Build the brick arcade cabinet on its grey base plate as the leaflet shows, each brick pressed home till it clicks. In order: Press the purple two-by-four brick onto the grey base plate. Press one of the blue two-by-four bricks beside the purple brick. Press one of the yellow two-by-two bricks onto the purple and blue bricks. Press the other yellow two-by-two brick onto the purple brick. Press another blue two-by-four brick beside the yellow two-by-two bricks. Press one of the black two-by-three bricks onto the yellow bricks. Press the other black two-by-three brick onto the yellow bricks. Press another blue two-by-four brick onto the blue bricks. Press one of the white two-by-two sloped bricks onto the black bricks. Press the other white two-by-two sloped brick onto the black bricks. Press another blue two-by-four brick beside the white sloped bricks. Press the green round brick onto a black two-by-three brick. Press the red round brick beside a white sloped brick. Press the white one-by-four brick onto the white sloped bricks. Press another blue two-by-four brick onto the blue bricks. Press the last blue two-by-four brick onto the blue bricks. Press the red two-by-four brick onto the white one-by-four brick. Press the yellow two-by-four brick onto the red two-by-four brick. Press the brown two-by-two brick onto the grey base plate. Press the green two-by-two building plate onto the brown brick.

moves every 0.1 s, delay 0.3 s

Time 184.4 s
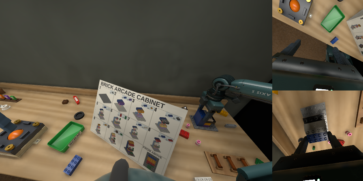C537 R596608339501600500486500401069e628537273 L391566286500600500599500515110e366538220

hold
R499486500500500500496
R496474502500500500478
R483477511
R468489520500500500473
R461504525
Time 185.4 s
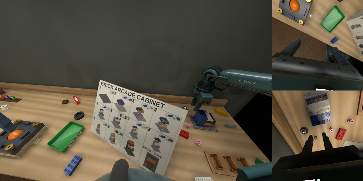C537 R583602347501600500486500401030e623533282 L391567286500600500599500515110e366538220

R493529505501500501500
R498517501
R500506501
hold
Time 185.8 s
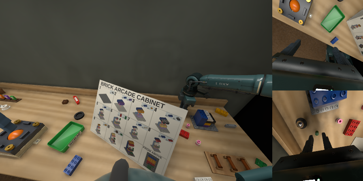C537 R574615352501600499485499401030e614533295 L391567286500600500599500515110e366538220

hold
R499508501500500500497
R498516503
R498518502
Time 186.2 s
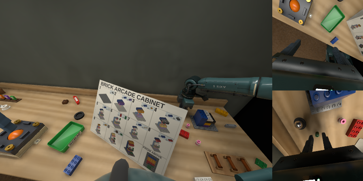C537 R573618353500600500485500401030e613535296 L391567286500600500599500515110e366538220

R499514501
R501508500
hold
R500500500
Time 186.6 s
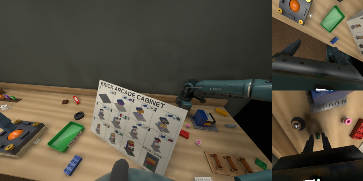C537 R573623354500600500485500401027e612537297 L391567286500600500599500515110e366538220

R499500500500500500480
R500500500
hold
hold
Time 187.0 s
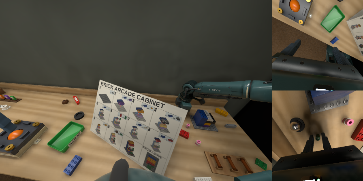C537 R573625354500600500485500401027e611538298 L391567286500600500599500515110e366538220

hold
hold
R500483500
R502465499
R510453497
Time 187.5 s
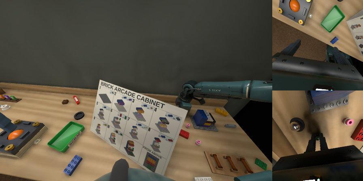C537 R573625354500600500485500401014e611538298 L391567286500600500599500515110e366538220

R519453494e515484480
R531460491
R541469488
R548479485
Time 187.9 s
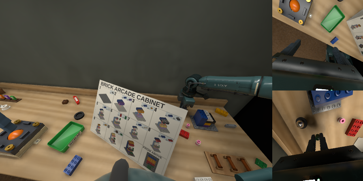C537 R575613353500600500485500401014e615534294 L391567286500600500599500515110e366538220

R551486485
R552492485
R549497486500500499500
R536508489
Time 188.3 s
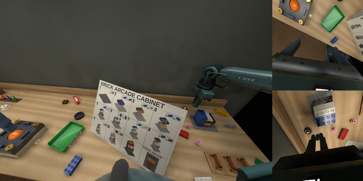C537 R590599349499600500485500401014e623532282 L391567286500600500599500515110e366538220

R521517494
R509515498
hold
hold
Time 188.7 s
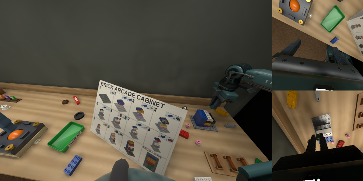C537 R610598343500600500485500401014e629537271 L391567286500600500599500515110e366538220

hold
hold
R499505500
R498511500
R498513500
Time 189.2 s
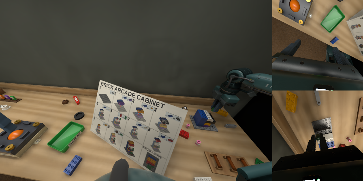C537 R612602342500600500485500401014e629538270 L391567286500600500599500515110e366538220

R498511500
R499509500
R500507500
R500506500
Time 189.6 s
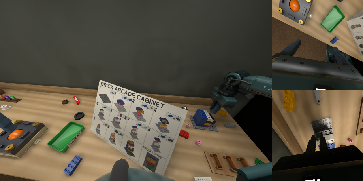C537 R612605342500600500485500401014e629538270 L391567286500600500599500515110e366538220

R500506500
R500505500
R500505500
R500504500
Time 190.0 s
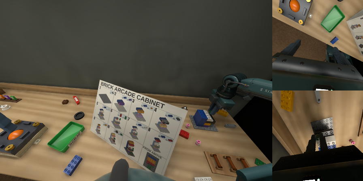C537 R611608342500600500485500401014e629538271 L391567286500600500599500515110e366538220

hold
R500502500
R500501500
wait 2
R500500500500500500510
R500500500500500500509
hold
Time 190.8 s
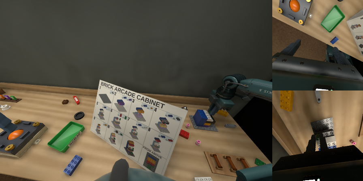C537 R611609342500600500485500401014e629538271 L391567286500600500599500515110e366538220

R500500500
hold
hold
R502483498
R506468495500500500503
